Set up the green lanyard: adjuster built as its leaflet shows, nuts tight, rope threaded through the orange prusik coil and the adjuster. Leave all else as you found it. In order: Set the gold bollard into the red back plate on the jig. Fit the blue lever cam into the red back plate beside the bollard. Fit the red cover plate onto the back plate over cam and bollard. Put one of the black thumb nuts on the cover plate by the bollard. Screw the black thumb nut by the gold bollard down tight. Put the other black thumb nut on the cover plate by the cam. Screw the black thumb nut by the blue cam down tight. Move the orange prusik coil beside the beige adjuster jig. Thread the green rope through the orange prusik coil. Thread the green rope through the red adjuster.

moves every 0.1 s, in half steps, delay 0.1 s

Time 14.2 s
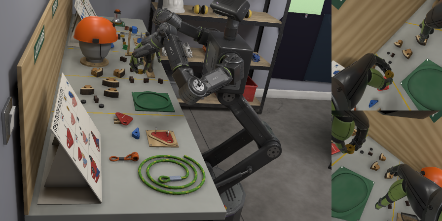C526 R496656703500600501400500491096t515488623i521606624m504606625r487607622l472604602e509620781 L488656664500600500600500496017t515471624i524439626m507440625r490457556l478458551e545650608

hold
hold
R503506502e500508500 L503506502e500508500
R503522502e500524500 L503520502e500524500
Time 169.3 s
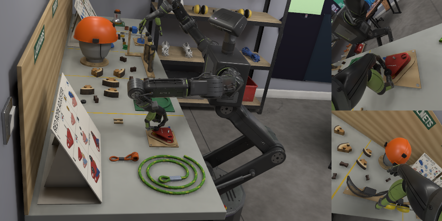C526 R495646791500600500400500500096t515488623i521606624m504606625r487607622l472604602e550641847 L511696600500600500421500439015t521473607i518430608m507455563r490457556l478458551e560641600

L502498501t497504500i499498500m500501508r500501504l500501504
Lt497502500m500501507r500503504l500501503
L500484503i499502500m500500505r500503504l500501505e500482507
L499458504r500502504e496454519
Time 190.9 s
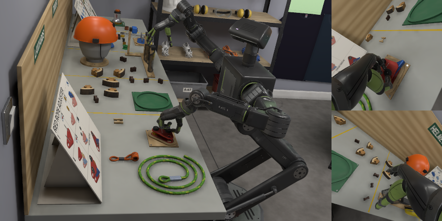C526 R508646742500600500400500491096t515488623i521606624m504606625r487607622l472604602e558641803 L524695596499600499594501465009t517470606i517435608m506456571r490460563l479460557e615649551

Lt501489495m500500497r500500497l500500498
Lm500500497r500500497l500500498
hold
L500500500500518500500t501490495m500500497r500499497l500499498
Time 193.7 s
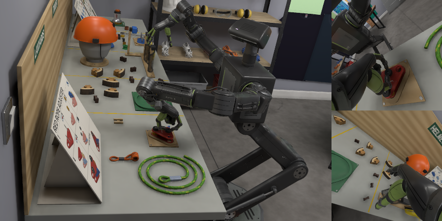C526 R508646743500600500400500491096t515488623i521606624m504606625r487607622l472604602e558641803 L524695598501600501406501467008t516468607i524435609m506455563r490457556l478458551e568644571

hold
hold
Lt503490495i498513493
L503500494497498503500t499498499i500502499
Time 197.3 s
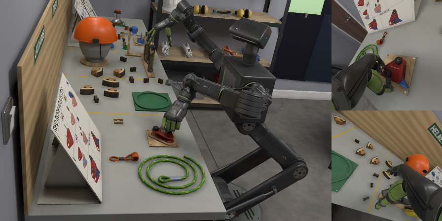C526 R508646742500600500400500491096t515488623i521606624m504606625r487607622l472604602e558641803 L525695597498600499540501592018t517476606i517430608m506456574r490460566l479461560e583634564

L500496506500390497500e430454569
L499498504500392497500e443460567
L499498504500392497500e454470558
L499496501501398499500t500495500i500505500e464482546
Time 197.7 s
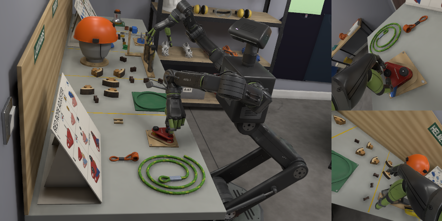C526 R508646743500600500400500491096t515488623i521606624m504606625r487607622l472604602e558641803 L525695598500600499462501592018t517476606i517430608m506456574r490460566l479461560e571626578

L499500501501434499500
Li501505500
L503502500500496500500i500499500
Li500499500
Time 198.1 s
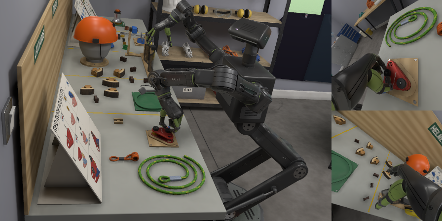C526 R508646742500600500400500491096t515488623i521606624m504606625r487607622l472604602e558641803 L524695598501600499429501570012t517472606i517434608m506456574r490460566l479461560e568625581

Lt501498500
L501500499501506501500t501497500
L503500497501540501500t500497500
L505500497500582500500e527484484
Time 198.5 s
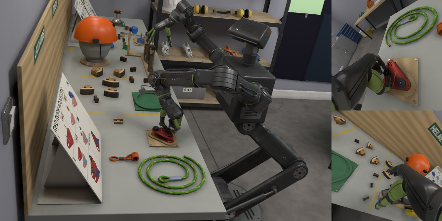C526 R508646743500600500400500491096t515488623i521606624m504606625r487607622l472604602e558641803 L524695598500600500432500573010t518469606i517432608m506456574r490460566l479461560e569625580

L507498495499604501500t500495497i501508497m500500499r500500499l500500499
L507498495499606501500t502486493i503515493m500500497r500500497l501500497
L504498496500606500500t502479488i504521488e561502453
L503500494500606500500i504519489m500500497r500500497
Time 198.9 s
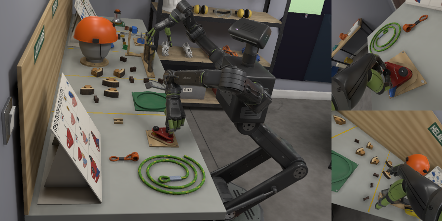C526 R508646743500600499400500491096t515488623i521606624m504606625r487607622l472604602e558641803 L525695598500600499490501600009t518469606i518434607m506456573r490460565l479461559e576623575

L503500494501608501500t503478487i503520489m500500497r500500497l501500497e581548428
L503500494501608501500m500500497e589580419
L502500491501606501500m500500497r500500497
L500500492499606501500m500500497r500500497l500500498
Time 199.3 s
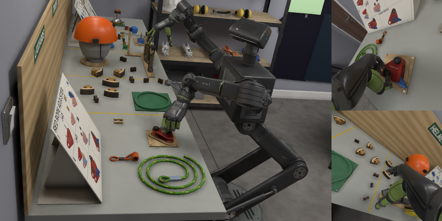C526 R508646742500600499400500491096t515488623i521606624m504606625r487607622l472604602e558641803 L525695597500600499572501570009t518469607i517434607m506456568r490460561l479461555e598636557

L498500493499602501500
L498500493501596501500m500500497r500499497l500499498
L497500495501590501500
L497500495501586501500
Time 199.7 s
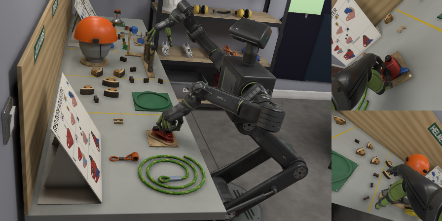C526 R508646742500600499400500491096t515488623i521606624m504606625r487607622l472604602e558641803 L525695597499600498600501503009t519469607i517434608m506456565r490460558l479460553e613648552

L496498496503584500500m500499498r500499499l500499499
L497498497503584500500
L497498497501584501500
L496496499501588501500t501479487r499499499l500499499
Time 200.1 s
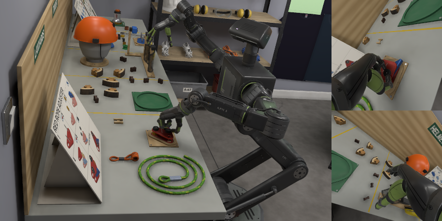C526 R508646742500600500400500491096t515488623i521606624m504606625r487607622l472604602e558641803 L525696596499600498583500444009t519469607i517434608m506455563r490459557l479459552e612650551

L496496499503592500500
L494496500503598500500
L496496502503604500500
L496498504503606500500e404486532
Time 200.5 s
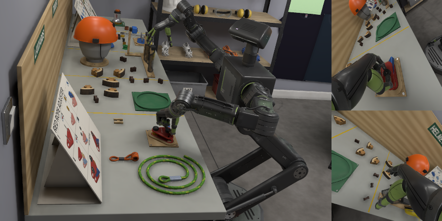C526 R508646742500600500400500491096t515488623i521606624m504606625r487607622l472604602e558641803 L524696596498600499528499404009t519469607i517434608m506455563r490458556l478458551e598649554

L496498504501608499500t501480487i504519489r500499499
L496496504500608500500
L497498506500608500500e412488550
L500498506499608499500
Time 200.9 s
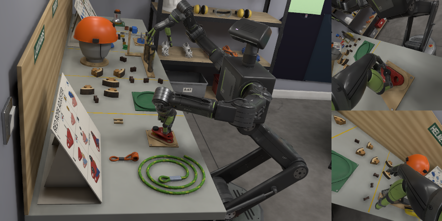C526 R508646742500600500400500491096t515488623i521606624m504606625r487607622l472604602e558641802 L524696597498600500451499413009t518468607i517434608m506455563r490457556l478458551e579647563

L500498506499608499500e433488550
L500498506500590497500e451476545
L500496503500550497500
hold
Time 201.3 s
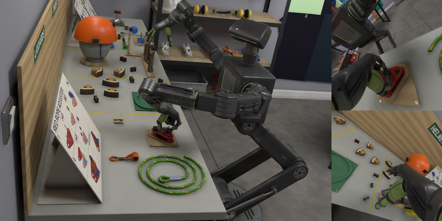C526 R508646742500600500400500491096t515488623i521606624m504606625r487607622l472604602e558641803 L524696598499600500407500464009t518468607i518434608m506455563r490457556l478458551e569643571

hold
Lt501483490i503517491
Lt500492496i501508497
Lt500501500i500499500
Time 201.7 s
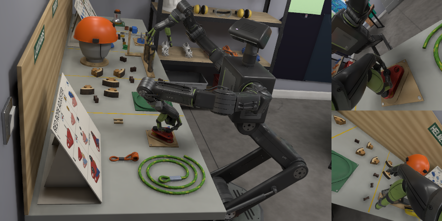C526 R508646742500600500400500491096t515488623i521606624m504606625r487607622l472604602e558641803 L524696597500600500406500467009t517468607i517434608m506455563r490457556l478458551e569643571

Lt500503500i500497500
L500496503t500505500i500495500
L500498503500500500500
L501498501t500505500i500499500m500501502r500501502l500501501
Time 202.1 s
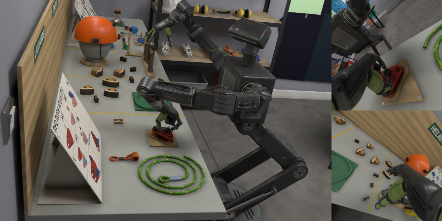C526 R508646742500600500400500491096t515488623i521606624m504606625r487607622l472604602e558641803 L523696598500600500406500467015t517472607i517429608m506455563r490457556l478458551e568643571

Lm500501506r500501504l500501504
Lm500500507r500502507l501502506
L503496500m500500506
L503494500500496500500t499501500m500500506r500500503l500500502
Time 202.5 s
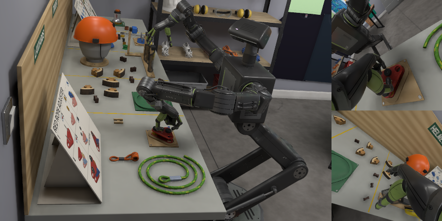C526 R508646742500600500400500491096t515488623i521606624m504606625r487607622l472604602e558641803 L523695598500600500406500467018t518476607i517430608m506456569r490459562l479461556e568643571

L503494497500464500500r500500502l500500502
L501496496500422500500r500500502l501501502
L500498494500398500500m500500501r500501503l501501503e554506457
L501498496503394500500m500500501r500500502
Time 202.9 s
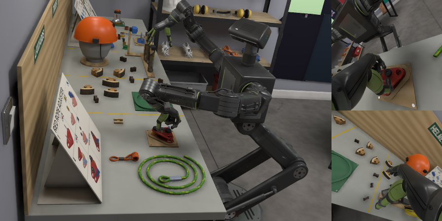C526 R508646742500600500400500491096t515488623i521606624m504606625r487607622l472604602e558641803 L523695597500600499431499428018t517476607i517430608m506456574r490460565l479461558e575644566

L503496497503392500500e581504452
L503498497501392499500
L503498497500392500500
L505498497501392501500e600510463
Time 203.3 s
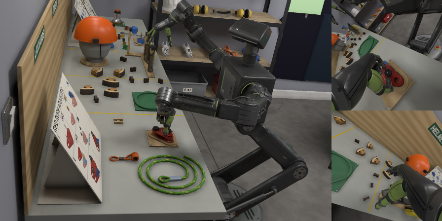C526 R508646742500600500400500491096t515488623i521606624m504606625r487607622l472604602e558641803 L523695597500600499493499400018t517476607i517430608m506456574r490459566l479461560e588645559

L505498497501394501500
L504498498500398500500
L504500501500406500500
L503498503501412501500
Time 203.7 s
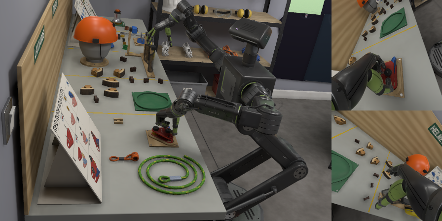C526 R508646742500600500400500491096t515488623i521606624m504606625r487607622l472604602e558641803 L524695596500600499564499423018t517476607i517430608m506456574r490459566l479461560e607647553

L504500501500416500500
L503500500500416500500
L503500500500416500500
L501500501500414500500e479494503
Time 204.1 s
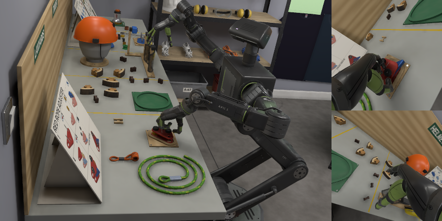C526 R508646742500600500400500491096t515488623i521606624m504606625r487607622l472604602e558641803 L525695596499600499598501482018t517476607i517430608m506456574r490459566l479461560e614649551

L501498501500410500500
L501500501499406499500
L501498501499400499500
L500498503499394499500
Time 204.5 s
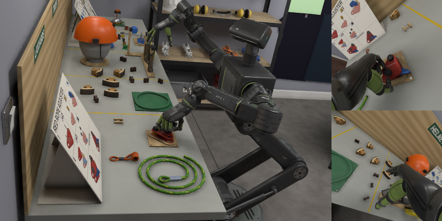C526 R508646742500600500400500491096t515488623i521606624m504606625r487607622l472604602e558641803 L525695596499600499587501548018t517476607i517430608m506456574r490459566l479461560e602643554

L500498503499392499500e396446550
L500498503499392499500
L502498504500392497500e407462562
L500500506500392497500e420452568
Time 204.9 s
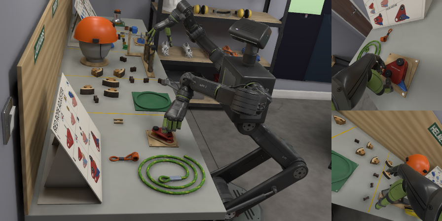C526 R508646742500600500400500491096t515488623i521606624m504606625r487607622l472604602e558641803 L525695597499600499527501596018t517476607i517430608m506456574r490459566l479461560e582634565

L499498504500390497500e434448570
L499496504500390497500e445462564
L499496504501392499500e458472556
L499498501500404500500t501495500i500505500
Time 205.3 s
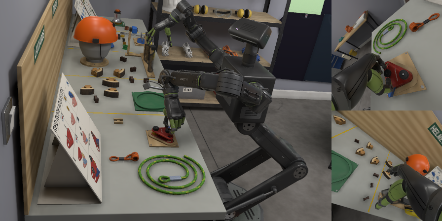C526 R508646743500600500400500491096t515488623i521606624m504606625r487607622l472604602e558641803 L525695598500600499449501586018t517476607i517430608m506456574r490459566l479461560e570626578

L500500500500442500500
Li500505500
Li500499500
Lt500499500i500499500
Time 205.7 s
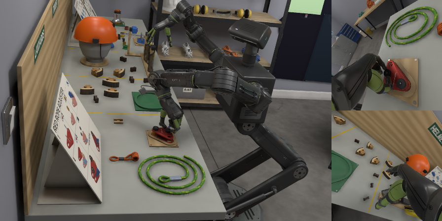C526 R508646742500600500400500491096t515488623i521606624m504606625r487607622l472604602e558641803 L525695598500600499429501570011t518471607i517434608m506456574r490459566l479461560e568626580

Lt500498500
L500500500500510500500t500497500
L503500497500548500500t500497500e512488495
L505500497500586500500t500500499i500503499
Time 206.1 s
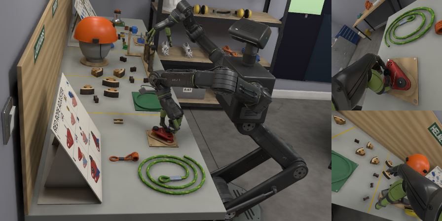C526 R508646742500600500400500491096t515488623i521606624m504606625r487607622l472604602e558641803 L524696598501600499440501580010t518469607i517432608m506456574r490459566l479461560e569625580

L507500495499604501500t501493496i502510496m500500498r500500498l500499498
L507500495500608503500t501485492i503517492m500500497r500500497l501500497e554494460
L504500496501606501500t502478488i504520489m500500497l501500497e564500453
L503500494500606500500m500500497r500500497l501500497
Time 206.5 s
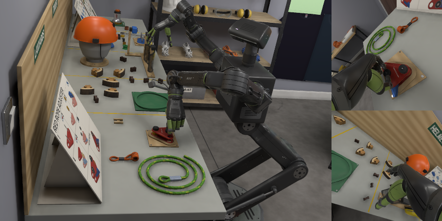C526 R508646743500600499400500491096t515488623i521606624m504606625r487607622l472604602e558641803 L525695598500600499514501599009t518469607i518435607m506456572r490459563l479461557e580624571

L503500494500606500500t502477487i504520489m500500497r500500497e581552428
L503500494500606500500m500500497l500500498e589584421
L501502493500606500500m500500497r500500497l500500498
L500502494501606501500m500500497l500500498
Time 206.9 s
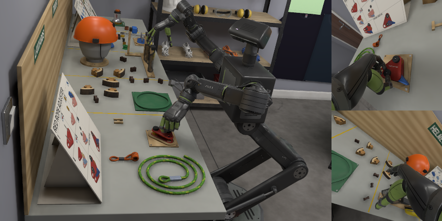C526 R508646742500600499400500491096t515488623i521606624m504606625r487607622l472604602e558641803 L525695597500600499580501560009t518469607i518435607m506456568r490460560l479461554e599638557

L500500494501602501500
L498500496501596501500t502479487m500500497r500499498l500499498e571548478
L497500497501590501500
L497500497501586501500
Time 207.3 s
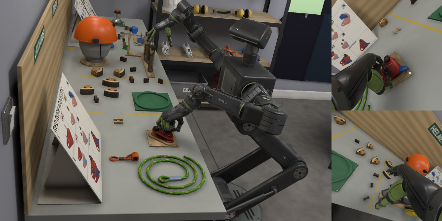C526 R508646742500600500400500491096t515488623i521606624m504606625r487607622l472604602e558641803 L525695597499600498600500492009t518469607i518434608m506456565r490459558l479460552e613648552

L497498497501584501500t503479488i503519489m500499498r500499499l500499499
L497498497503584500500
L496498499503586500500
L496496499503590500500t502480488r499499499l500499500
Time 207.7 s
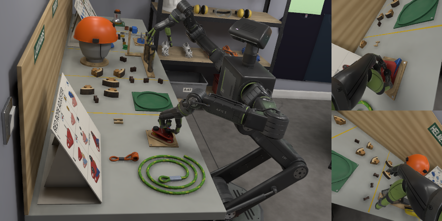C526 R508646742500600500400500491096t515488623i521606624m504606625r487607622l472604602e558641803 L524696596499600498576500435009t518469607i519434608m506455563r490458557l478459551e612650552

L497496500501594501500
L496496502501598501500
L497496503503604500500
L497496503501608499500i502519490
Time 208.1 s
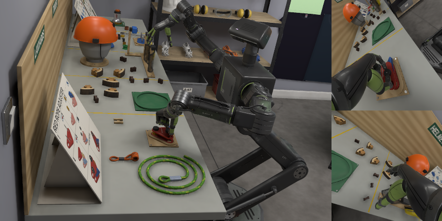C526 R508646742500600500400500491096t515488623i521606624m504606625r487607622l472604602e558641803 L524696596498600499514499401009t518469607i519434608m506455563r490457556l478458551e597649555

L497496503500608500500e402488541
L499496504500608500500
L499498504500608500500
L499498504499608499500e421492552
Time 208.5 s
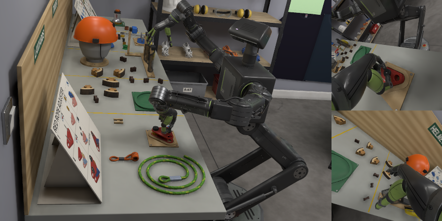C526 R508646742500600500400500491096t515488623i521606624m504606625r487607622l472604602e558641803 L524696597498600500439499420009t518469607i518434608m506455563r490457556l478458551e578647563

L502498504499608499500e435480552
L502498504499584499500t502481488i503518490e455476541
L500496503500540497500
hold
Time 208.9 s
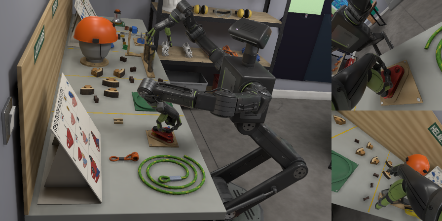C526 R508646743500600500400500491096t515488623i521606624m504606625r487607622l472604602e558641803 L524696598499600500406500467009t518468607i517434608m506455563r490457556l478458551e569644571

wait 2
Lt501490495i502510496
Lt500501500i500501500
Lt500502500i500498500
Lt499505502i499496500
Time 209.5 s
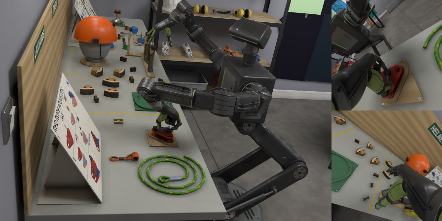C526 R508646742500600500400500491096t515488623i521606624m504606625r487607622l472604602e558641803 L524696598500600500406500467009t519469607i517434608m506455563r490457556l478458551e569644571

Lt499505501i499495500
hold
Lt500503499i500499500m500501505r500501504l500500502
Lt499502499m500502507l501502505
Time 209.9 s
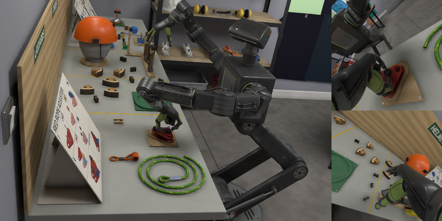C526 R508646742500600500400500491096t515488623i521606624m504606625r487607622l472604602e558641803 L523696598500600500406500466017t518474608i517429608m506455563r490457556l478458551e568644571

Lt499502499m500501509r501503504l500501503
Lt499501499m500500506r500501505l501502505
Lm500499504r500501505
L501496499m500500502l501501504
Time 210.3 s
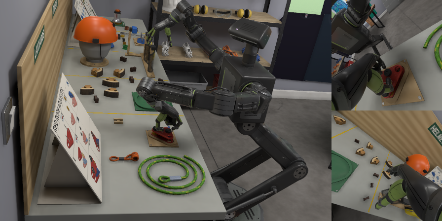C526 R508646742500600500400500491096t515488623i521606624m504606625r487607622l472604602e558641803 L523696598500600500406500466018t517476607i517429608m506457572r490460562l478460556e568644571

L501494499500478500500r500500502
L501494499500436500500m500500501r500500501e528498477
L501498496500404500500r500500501
L503498494500394500500
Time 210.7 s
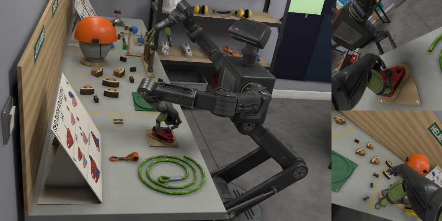C526 R508646743500600499400500491096t515488623i521606624m504606625r487607622l472604602e558641803 L523695598500600500420500440018t517476606i517429608m506457574r490460565l479461559e574644567

L503496494501392501500e581508449
L503496497501392501500
L504498498501392499500e595508457
L504498498501392499500
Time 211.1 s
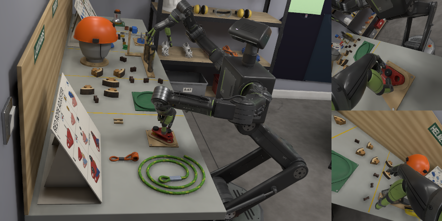C526 R508646742500600500400500491096t515488623i521606624m504606625r487607622l472604602e558641803 L523695597499600499487499401018t517476606i517429608m506456574r490460566l479461559e592646557

L504498498501392501500e593510471
L505500497501396501500
L506500500501404501500
L504500501500410500500
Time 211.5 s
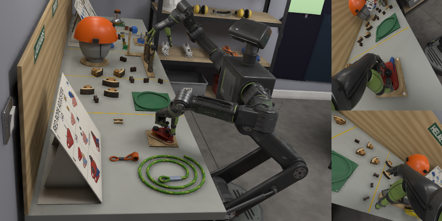C526 R508646742500600500400500491096t515488623i521606624m504606625r487607622l472604602e558641803 L524695596499600499560500420018t517476606i517429608m506456574r490460566l479461559e609649552

L503498500500414500500
L503498500500416500500
L503500500500416500500
L503500500500416500500
